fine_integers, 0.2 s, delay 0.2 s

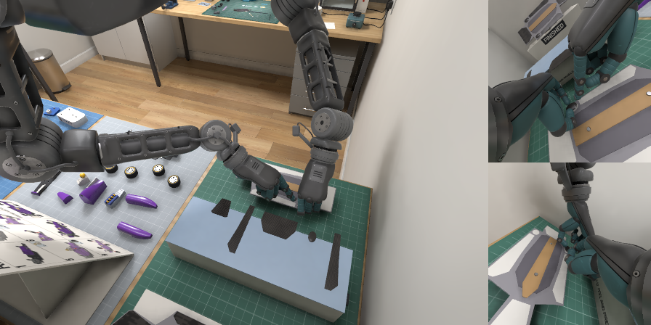R 367 -68 893, 23 -2 -97, 97 -9 23, 0, tips 33 78 94, 28 106 124, 6 40 64, -10 38 58. L 459 -59 881, 4 -4 -100, 0 100 -4, 3, tips 18 -34 106, 18 -60 108, 7 -44 69, -10 -41 61. Base. Camera 468 -461 1470, -27 62 -74, 92 38 -2
36701,-6781,89311,21911,19930,2291,0,3314,7786,9420,2807,10592,12413,561,4002,6381,-960,3784,5842,45922,-5935,88133,61,31049,-594,298,1760,-3373,10600,1810,-5970,10789,656,-4372,6919,-980,-4119,6148,0,0,0

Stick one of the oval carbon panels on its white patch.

36639,-6959,89323,21905,19941,2286,0,3316,7778,9417,2924,10962,12124,558,4003,6370,-958,3787,5832,45909,-5906,87924,63,31138,-563,24,1760,-3873,10400,1910,-5570,10589,656,-4372,6619,-980,-4119,5847,-6,2,1
